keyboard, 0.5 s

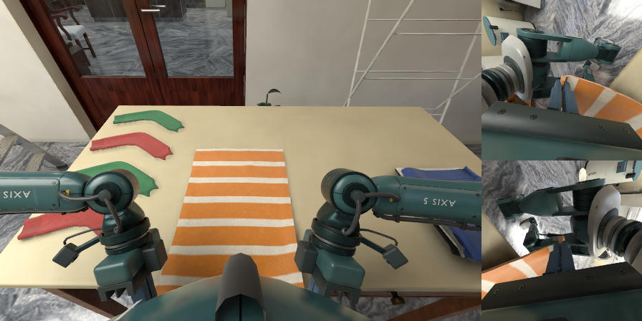R 112 411 65, -22 75 -62, 1 -64 -77, 3. L -145 416 70, 22 76 -61, 0 63 78, 4. Base. Head 0 45. Camera 646, 0 70 71, 100 0 0

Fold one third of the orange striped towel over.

R> d1 r7 s12 k1 e1 x1 L> d1 r7 s13 k1 x3
